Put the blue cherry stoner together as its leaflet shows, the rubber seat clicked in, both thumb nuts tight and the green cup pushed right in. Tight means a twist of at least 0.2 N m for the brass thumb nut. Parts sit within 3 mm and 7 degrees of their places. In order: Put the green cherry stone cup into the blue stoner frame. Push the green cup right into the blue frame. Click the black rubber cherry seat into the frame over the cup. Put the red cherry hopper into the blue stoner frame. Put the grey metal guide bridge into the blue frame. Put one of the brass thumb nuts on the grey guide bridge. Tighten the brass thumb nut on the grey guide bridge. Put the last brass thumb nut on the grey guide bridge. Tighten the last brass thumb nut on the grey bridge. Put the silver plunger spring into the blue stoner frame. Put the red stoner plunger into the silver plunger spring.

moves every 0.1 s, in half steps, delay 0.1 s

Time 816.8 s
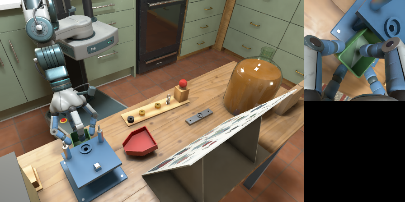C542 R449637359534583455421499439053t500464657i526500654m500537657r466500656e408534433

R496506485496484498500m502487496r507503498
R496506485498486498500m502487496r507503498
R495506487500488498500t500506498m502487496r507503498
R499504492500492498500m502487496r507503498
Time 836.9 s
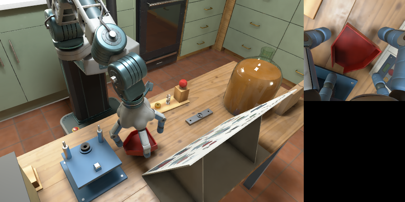C542 R499636358512599507535502406113t500434658i566500657m500566657r434500658e454536399

R500524498t500504500i494500500m500494500r506500500
Rt500499500i501500500m500502500r499500500
hold
Rt500506500i494500500m500494500r506500500
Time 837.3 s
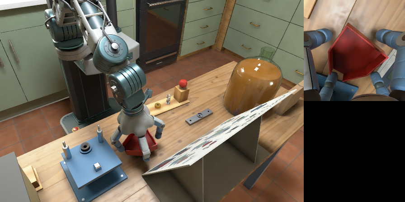C542 R498639358513599507535502406111t500435657i564500657m500565657r436500658e455537398

Rt500512500i488500500m500488500r512500500
Rt500512500i488500500m500488500r512500500
Rt500512500i488500500m500488500r512500500
Rt500503500i496500500m500496500r504500500
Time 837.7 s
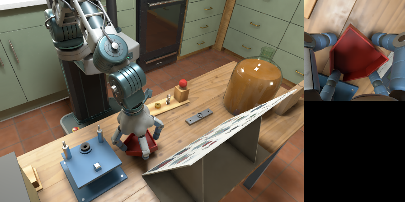C542 R498639358513599507535502406087t500447658i551500658m500553658r449500658e455537398

Rt500505499i492500499m500491499r508500499
Rt500509498i487500497m500485497r511500497
hold
hold
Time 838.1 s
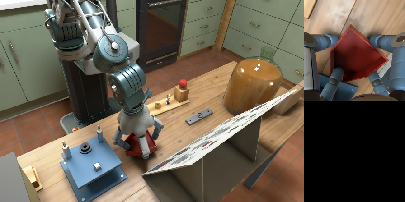C542 R498639358513599507535502406085t500448657i550500657m500552657r459500655e455537399

hold
Rr501500500
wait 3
R502482496
R502460496498504500500
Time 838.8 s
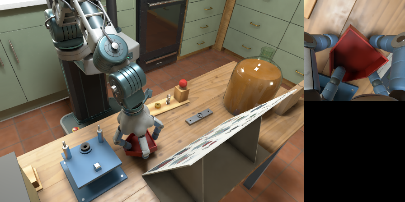C542 R499636358513599506535501406085t500448657i550500657m500552657r461500655e454536399

R503434488492518499500
R500420480484536496500
R494412463477558491500
R484414446473574487500e448452565
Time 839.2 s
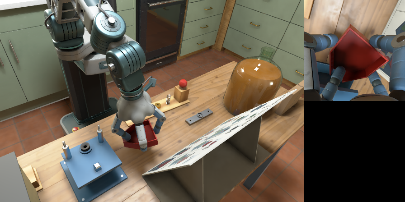C542 R498621353516598492511490401085t500448657i550500657m500552657r461500655e450527407

R472420430474582483500e447464556
R461430421478584479500
R443446417500584484500i490500498m499486497
R427464415525584491500m499486497
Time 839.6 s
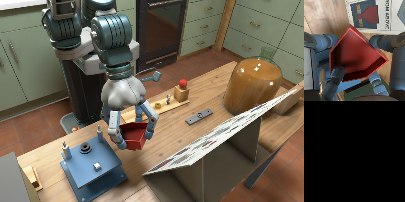C542 R489606338515594471451482415085t500448657i550500657m500552657r461500655e443524412

R418490424537580494500m499486498
R418512441535570496500m498486498
R438532465522546498500m498486498
R462542482510522499500m498486498
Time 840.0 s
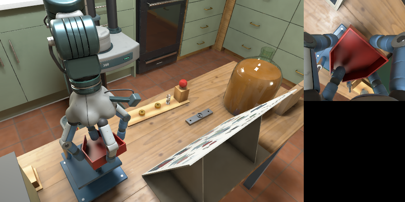C542 R472608326509599488415501448085t500448657i550500657m500552657r461500655e442530398

R487530492502508500500m498486498
R496512496500502500500m498486498
Rm498486498
Rm498486498
Rm498486498
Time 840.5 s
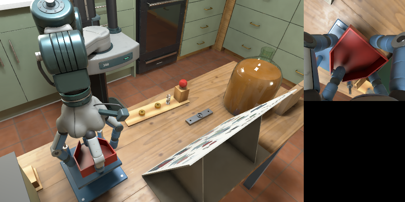C542 R470610326509599489414502449085t500448657i550500657m500552657r461500655e442531397

R502506498500498500500m498486498
R506514499500492500500m498486498
R506520497500492500500m498486498
R504520496m498486498
R502518496m498486498
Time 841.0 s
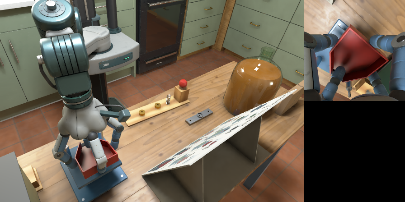C542 R471613326509599489416502446085t500448657i550500657m500552657r461500655e442532396

R500516498m498486498
R502516496m498486498
R502516496m497486498
R502516498m497486498
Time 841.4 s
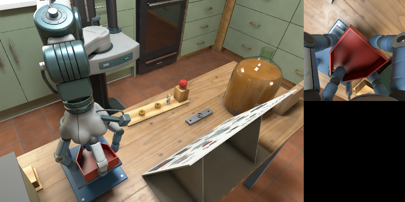C542 R471616326509599489416502446085t500448657i550500657m500552657r461500655e442533396

R500514498m497486498
R500510496m497485498
Rm497485498
Rm497486498
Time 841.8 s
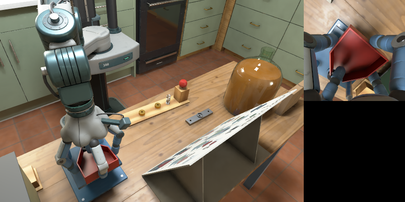C542 R471618326509599489416502446085t500448657i550500657m500552657r461500655e442533395

Ri490501499m497486498
Rm497486498
R502504498502498500500t500506499i493500499m498489498
Rt500502500i497500500m499496500
Rt500499500i501500500m500501500r499500500
Rt500497500i503500500m500503500r497500500
Rt500495500i505500500m500505500r494500501
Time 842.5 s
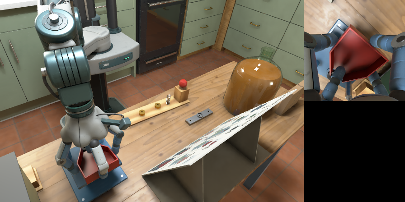C542 R471618326509599490416502445088t500447657i551500657m500554658r461500655e442533395

Rt500485500i515500500m500515500r477500502
Rt500489500i513500500m500511500r478500502
Rt500494500i509500500m500507500r482500501
Rm500501500
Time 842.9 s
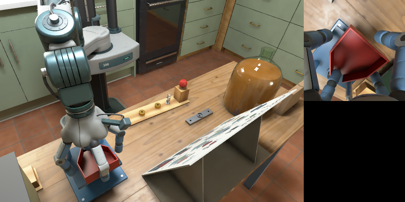C542 R471618326509599490416502445112t500434657i564500658m500565658r441500657e442533395

hold
hold
hold
R502500496
R502482496
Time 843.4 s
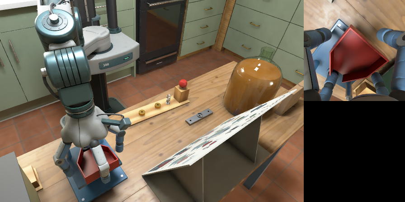C542 R471617326509599490416502445112t500434657i565500658m500566658r435500657e442533395

R506460497498500500500
R528448503494498499500
R557448510486494498500e501468546
R587468534474486497500
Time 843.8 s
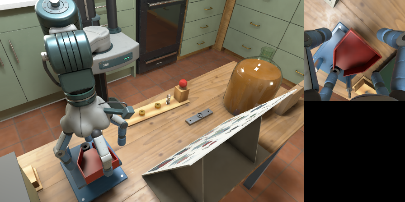C542 R479607328511598483418499443112t500434657i565500658m500566658r435500657e444530399

R600488558464480496500t500506500i494500500m500495500r507500500
R602504576458476493500t500512500i488500500m500488500r513500500
R601512584457476491500t500512500i488500500
R595518585457476487500t500512500i488500500m500488500r512500500
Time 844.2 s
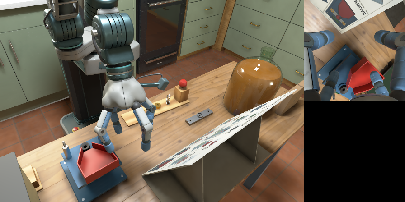C542 R498607341519590460427486433093t500445657i556500658m500557658r445500657e446522416

R593520587459476485500t500511500i488500500m500488500r510500500
R591524587471474487500t500503499i495500499m500495499r505500499
R591524587487474494500t500504500i496500500m500496500r504500500
R593528585507474507500i496500499m500496499r503500500e526504521
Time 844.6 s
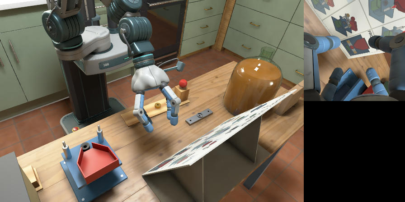C542 R518610359534578447438476425076t500453657i547500657m500548657r454500657e450519426

R595528585524474519500t500507499i491500498m500491498r508500499
R591530585533474526500t500501500i497500500m500497500r502500500
R593534585535474530500i501500501m500500501r499500501
R591540583533474532500r497500501
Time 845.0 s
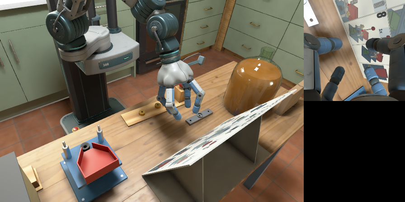C542 R539617380526593473459485410068t500456657i543500657m500543657r457500657e465523424

R587544582530474534500
R580550577528476533500m500501500
R571554568527478531500
R553552552519484524500
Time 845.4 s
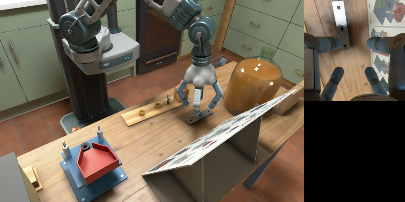C542 R553626395508599494476496403070t500456657i544500658m500544658r456500658e488533421

R536544538514488518500
R520526520507494509500
R508512505
hold
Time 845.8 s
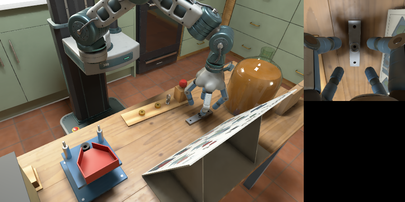C542 R557632400500600500481500402070t500456657i544500658m500545658r456500658e498538420

hold
hold
hold
R502520496
R502540496
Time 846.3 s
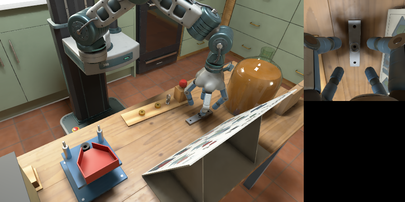C542 R557633400500600500481500402070t500456657i544500658m500545658r456500658e498538420

R502556496500498502500
R502560498t500504500i495500500m500495500r505500500e504520502
R502554498
R500542498t500510500i490500500m500490500r510500500
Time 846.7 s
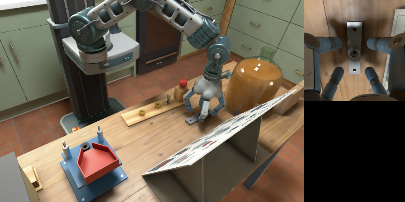C542 R557644400499600500482500402064t500459657i541500658m500541657r459500658e501544419

R502526498t500511500i488500500m500488500r512500500
R502514498t500512500i488500500m500488500r512500500
Rt500503499i494500498m500495498r505500498
Rt500505498i489500496m500490496r510500496
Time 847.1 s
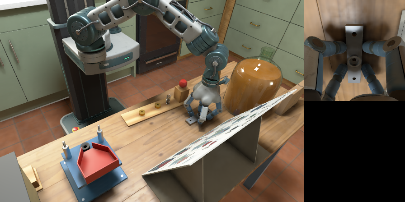C542 R557646400500600500482500402043t500469658i532500658m500532658r469500658e501545419

R500510498t500509495i482500492m500483492r517500492
Rt500510496
Rm500485494
Ri485500494
Rt500508497
R500496496r515500494
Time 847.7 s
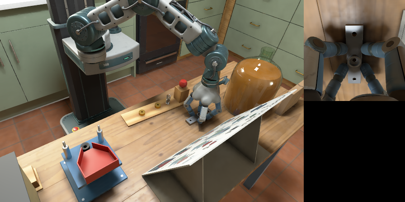C542 R557647400500600500482500402040t500470656i529500656m500530656r470500656e501545419

R500478496
R495452493498500496500
R483430488493500489500
R462418476486500482500
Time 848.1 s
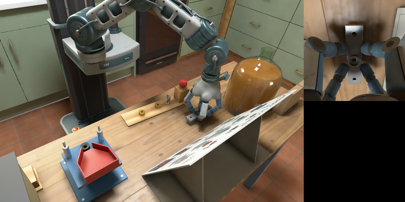C542 R556638399504600497482498402040t500470656i529500656m500530656r470500656e496539420

R442418465481500476500
R425426455475498471500
R413436448471498473500
R408444445468500476500
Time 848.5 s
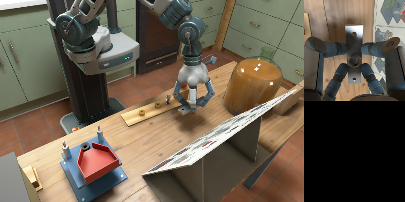C542 R538620389525594477481482404040t500470656i529500656m500530656r470500656e470525425

R406452445466502478500
R404458443464502482500
R404462441461502486500
R404466441468504496500
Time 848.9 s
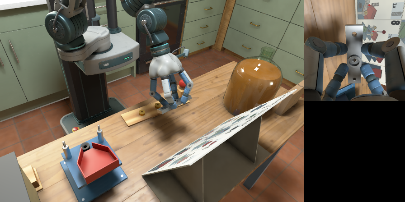C542 R521611378535583456477462410040t500470656i529500656m500530656r470500656e448517431

R404468439485504508500
R405472435502504520500
R405474433519504528500
R405476431529504531500
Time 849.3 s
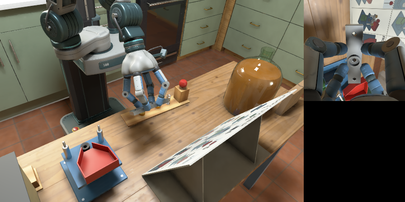C542 R497604364522587456480460411040t500470656i529500656m500530656r470500656e437515432

R403480431533502530500
R401484431535502526500e484512464
R401488429538500522500
R403496431538500518500
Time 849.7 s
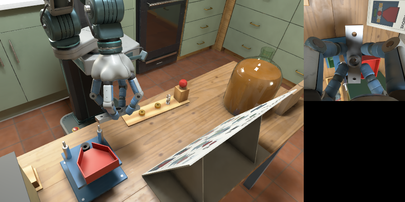C542 R477600353507597477484478404040t500470656i529500656m500530656r470500656e436518422

R413506436537500514500
R427518448529500509500
R446528462519500506500
R470528477512500503500
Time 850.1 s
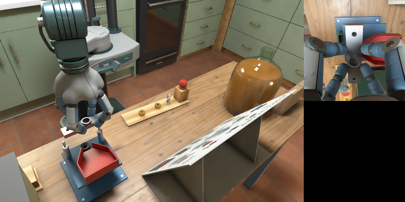C542 R460604342500600499486499401040t500470656i529500656m500530656r470500656e436524407

R491516489
hold
hold
R502508498498500502500
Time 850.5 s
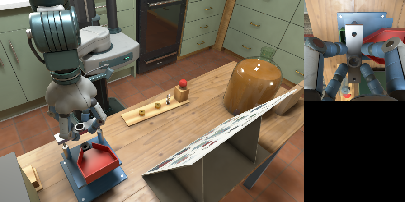C542 R460605342500600500486500401040t500470656i529500656m500530656r470500656e436526405

R502514498498498502500i485499494m499485494r515499494
R502514498i485499494m499485494r515499494
R502512496i485499494m499485494r515499494
R502512496i485499494m499485494r515499494
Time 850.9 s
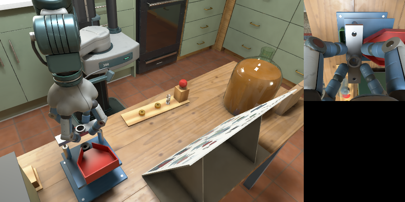C542 R460607342499600499487499401040t500470656i529500656m500529656r470500656e437526405

R502512498i485499494m499485494r515499494
Ri485499494m498485494r515499494
Ri485499494m498485494r515499494
Ri485499494m498485494r515499494
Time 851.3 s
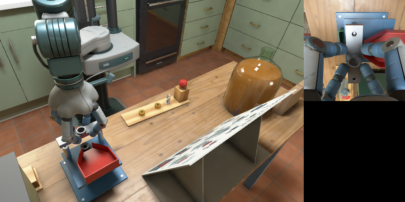C542 R460609342499600499487499401040t500470656i529500656m500529656r470500656e437526405

Ri485499494m498485494r515499494
Ri485499494m498485494r515499494
R500506496i485499494m498485494r515499494
R500514496i485499494m498485494r515499494
R500520498i485499494m498485494r515499494
R502520498i485499494m498485494r515499494
R502516498i485499494m498485494r515499494
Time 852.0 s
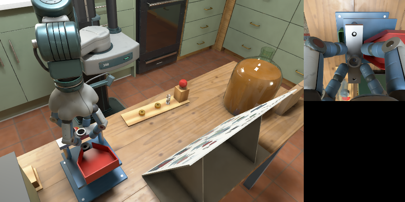C542 R460612342499600499487499401040t500470656i529500656m500529656r470500656e437527404

R502512496i485499494m498485494r515499494
Ri485499494m498485494r515499494
R502504498i485499494m498485494r515499494
Ri485499494m498485494r515499494
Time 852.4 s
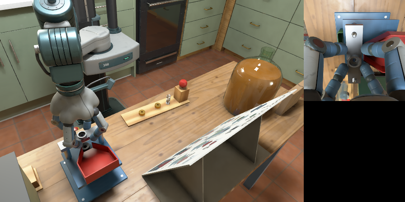C542 R460613342499600499487499401040t500470656i529500656m500530656r470500656e437527404

Ri485499494m498485494r515499494
Ri485499494m498485494r515499494
Rt500506498i489499496m498489496r511499496
Rt500502499i496500499m499496499r504500499
Rt500499500i501500500m500501500r499500500
Rt500497500i503500500m500503500r497500500
R500504496t500495500i505500500m500505500r495500500
Rt500493500i508500500m500507500r493500500
Rt500494501i507500500m500507500r493500500
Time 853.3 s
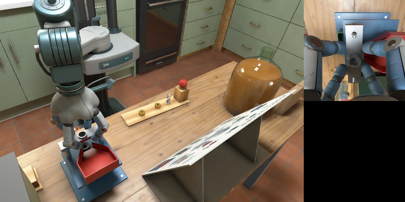C542 R460613342500600499487499401054t500463656i537500657m500536657r464500657e437527404

Ri504500501m500504501r496500501
R502498498
R502480498
R504460502498498500500
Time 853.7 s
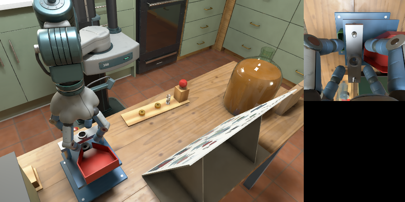C542 R460610342500600499487499401059t500461657i539500658m500539658r461500658e437527404

R516446520492488499500
R533446544486476498500
R552468574474456497500
R566496598462440498500t500504501i495500500m500495500r505500500
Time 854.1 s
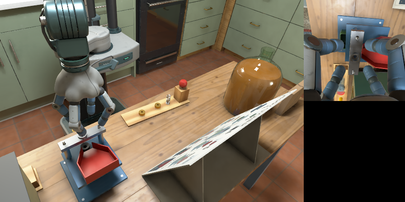C542 R466601350502599488504488401059t500461657i539500658m500539658r461500658e435519418

R568518608458432499500
R569530606462432502500t500505500i495500500m500495500r505500500
R567542602477432507500i497500499m500497499r503500499
R567548598496432514500t500506498i491500497m500491497r509500497
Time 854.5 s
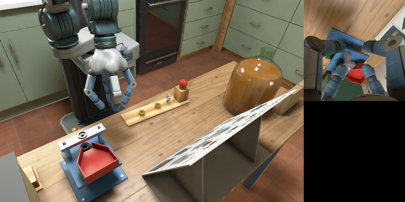C542 R481606372512593465550464421049t500466658i534500657m500534657r466500657e429514436

R566556592516432522500t500503499i496500499m500496499r504500499
R565564586529432527500t500506499i492500498m500492498r508500498e542512481
R560572577533436528500t500498501i503500501m500503501r497500501
R549576564530440523500t500498501i504500502m500504502r496500502
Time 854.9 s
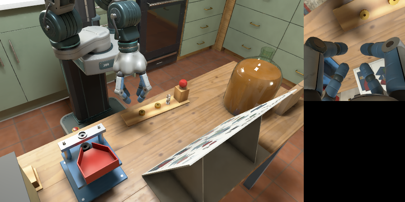C542 R494619391508599486586486452038t500471657i527500656m500527656r473500656e440516431

R536570540524450519500
R522560523517464512500i502500501m500502501r498500501
R509536507509480505500
R504516500
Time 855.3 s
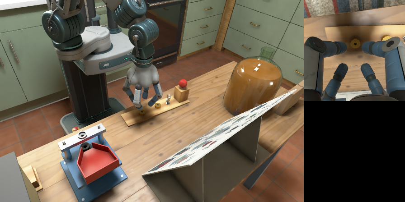C542 R499631398500600500597500477044t500468657i532500657m500532658r468500657e452521425

hold
hold
hold
R500518500
R500536504
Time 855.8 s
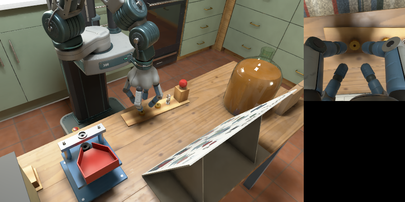C542 R499632398500600500597500477044t500468657i532500657m500532658r468500657e453521424

R500550504
R500554502t500504500i496500500m500496500r504500500
R500550500t500503499i495500498m500495498r505500498
R500540498t500503500i496500500m500496500r504500500
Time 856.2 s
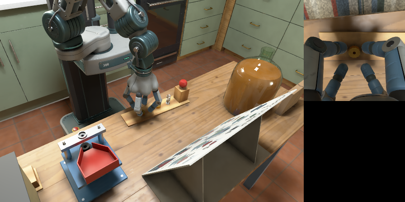C542 R498642399500600500597500477039t500471657i529500657m500529657r471500657e458525422

R502522498t500503499i494500498m500494498r506500498
Rt500501501i500500501m500500501r500500501
Rt500503499i495500498m500495498r505500498
Rt500503501i498500501m500498501r502500501
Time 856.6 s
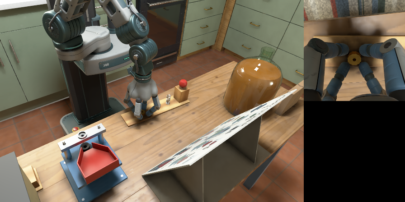C542 R498644399500600500597500477033t500473657i526500657m500526657r474500656e459526421

Rt500511500i490500501m500490501r510500501
Rt500506500i496500501m500496501r504500501
Rt500504498i494500498m500494498r506500498
Rt500506496i490500494m500489494r511500494
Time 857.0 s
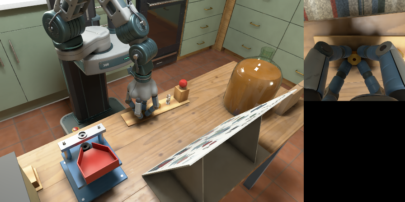C542 R498644399500600500597500477022t500480657i520500657m500520657r480500657e459526421

Rt500508495i486500492m500485492r514500492
hold
Rr514500493
Rt500508497
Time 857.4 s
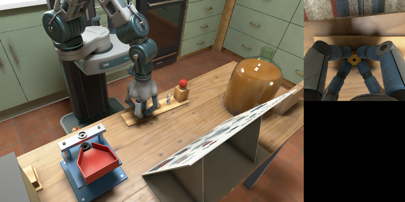C542 R498644399500600500597500477020t500480656i519500656m500519657r480500656e459526421

Ri487500493
Ri486500493m500486492
Rt500508496m500485492r515500492
Rt500509496
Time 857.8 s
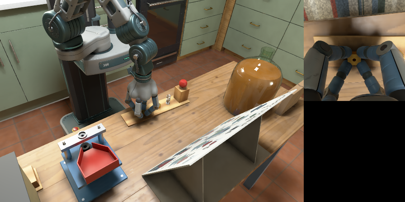C542 R498644399500600500597500477020t500480656i519500656m500519656r480500656e459526421

hold
R500492498
R500472498
R495448489496492500500
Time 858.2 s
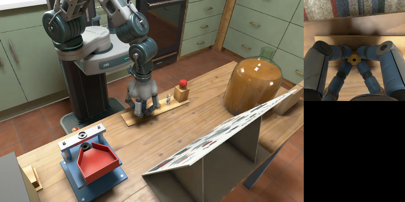C542 R498640399500600499597499477020t500480656i519500656m500519656r480500656e458524422

R486430478488476497500
R470420460479458494500
R454418443469444492500
R444424427460434496500
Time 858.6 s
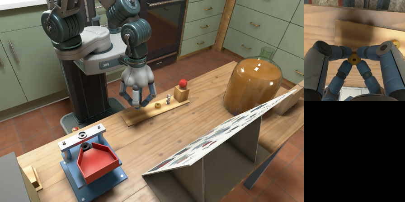C542 R492625391507599486600494505020t500481656i519500656m500519656r481500656e443517430

R437434418455432503500
R435442414453434511500
R434448410449436520500
R432452408452438529500
